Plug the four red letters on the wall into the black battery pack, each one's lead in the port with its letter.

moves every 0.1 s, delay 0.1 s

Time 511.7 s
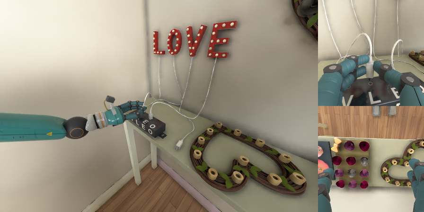C529 R582517253500600501422500562126t500425646i512574647m488574647e613467185 L481557349583500556556506417006t500511644i512489646m488487646e380521276 E539529

hold
hold
hold
L500502500501500499500
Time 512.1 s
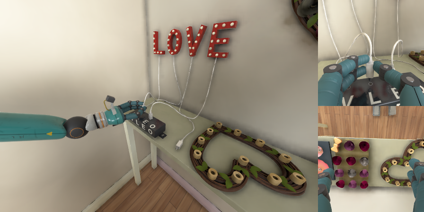C529 R582517253500600501422500562126t500425646i512574647m488574647e613467185 L481557349583500556556506417006t500511644i512489646m488487646e380521276 E539529

L501504499502500499500
L501505499502500499500
L501505500
L500505500
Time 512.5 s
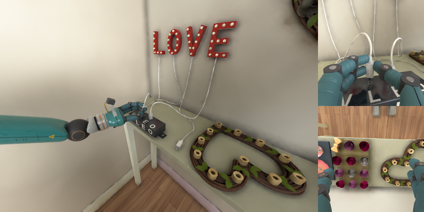C529 R582517253500600501422500562126t500425646i512574647m488574647e613467185 L482559349583498556556507418006t500511644i512489646m488487646e382523277 E539529

L499505500
L499505499
L499506499
L499508499
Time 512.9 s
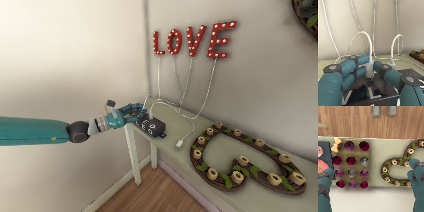C529 R582517253500600501422500562126t500425646i512574647m488574647e613467186 L481560349583497556556507418006t500511644i512489646m488487646e383523277 E539529

L499509499
L499510500
L499512500
L499513499
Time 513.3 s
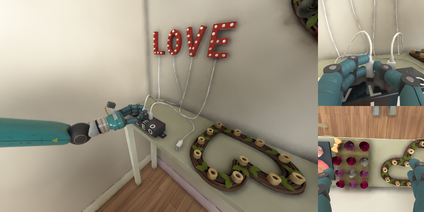C529 R582517253500600501422500562126t500425646i512574647m488574647e613468186 L481562349583496556556507418006t500511644i512489646m488487646e383524277 E539529

L499512499
L499513499
hold
hold
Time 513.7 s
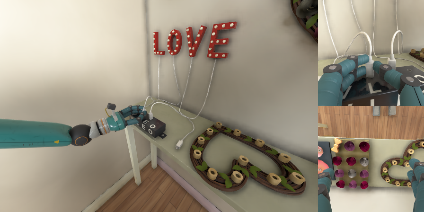C529 R582518253500600501422499562126t500425646i512574647m488574647e613468186 L481563349583495556556507418006t500510644i512489646m488487646e384525278 E539529

L499506499
L499501500
L500499500
L500499500
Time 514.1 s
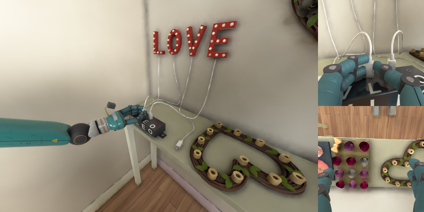C529 R582517253500600501422500562126t500425646i512574647m488574647e613467186 L481562349583497556556507418006t500510644i512489646m488486646e383523277 E539529

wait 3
Lt500478488
L500500500t500485492i500511494m500513494
Lt500500498i500499498m500501498
Lt500511501i500490501m500493500
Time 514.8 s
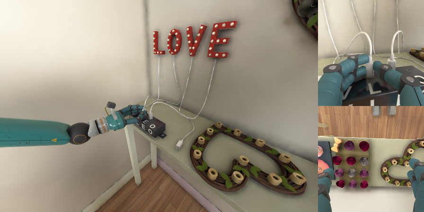C529 R582517253500600501422500562126t500425646i512574647m488574647e613467185 L481562349583498556556507418006t500511644i512489646m488486646e383523277 E539529

Lt500513501i500489501m500492500
Lt500513502i500489502m500491501
Lt500506501i500495501m500495501
Lt500501500m500499500
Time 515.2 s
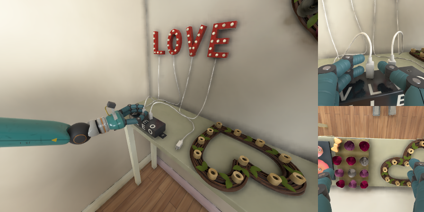C529 R582517253500600501422500562126t500425646i512574647m488574647e613467185 L481562349583497556556507418028t500523645i512478647m488478647e383523277 E539529

L499502500t500499500
hold
hold
hold
